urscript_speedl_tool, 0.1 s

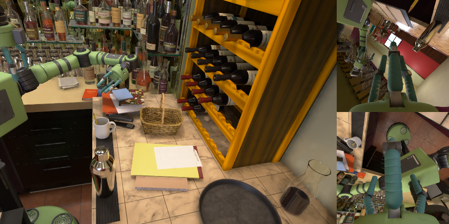R -453 313 602, 0 100 0, -28 0 -96, 102. L -246 469 842, -46 29 -84, 52 86 1, 36. Camera 747, 6 55 83, 99 -11 0

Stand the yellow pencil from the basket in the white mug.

halt
